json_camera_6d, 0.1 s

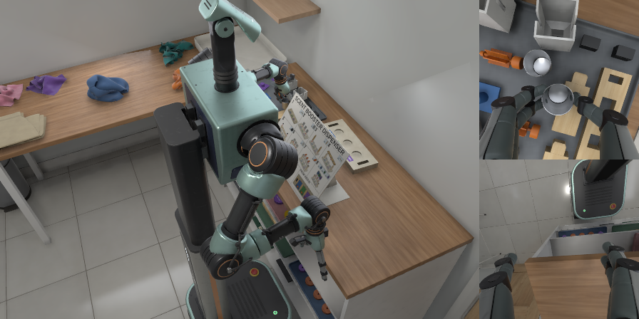R 251 335 1378, 10 77 63, -31 -57 76, 126, tips 0 -75 146, 12 74 147, -12 74 147. L 231 -288 2043, 25 56 79, 61 54 -58, 34, tips 0 25 145, 12 -25 146, -12 -26 146. Base. Camera 1315, -6 -71 -71
{"right": {"position": [0.251, 0.335, 1.378], "rotation": [-0.945, 0.273, -0.178, -0.309, -0.575, 0.758], "gripper": 0.126, "thumb": [0.000, -0.075, 0.146], "index": [0.012, 0.074, 0.147], "middle": [-0.012, 0.074, 0.147]}, "left": {"position": [0.231, -0.288, 2.043], "rotation": [0.756, -0.622, 0.205, 0.605, 0.544, -0.582], "gripper": 0.034, "thumb": [0.000, 0.025, 0.145], "index": [0.012, -0.025, 0.146], "middle": [-0.012, -0.026, 0.146]}, "base": [0.000, 0.000, 0.000]}

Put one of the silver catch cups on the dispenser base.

{"right": {"position": [0.251, 0.335, 1.378], "rotation": [-0.945, 0.273, -0.178, -0.309, -0.576, 0.757], "gripper": 0.126, "thumb": [0.000, -0.075, 0.146], "index": [0.012, 0.074, 0.147], "middle": [-0.012, 0.074, 0.147]}, "left": {"position": [0.273, -0.272, 1.998], "rotation": [0.787, -0.587, 0.190, 0.563, 0.557, -0.611], "gripper": 0.019, "thumb": [0.000, 0.013, 0.142], "index": [0.012, -0.015, 0.144], "middle": [-0.012, -0.015, 0.144]}, "base": [0.000, 0.000, 0.000]}
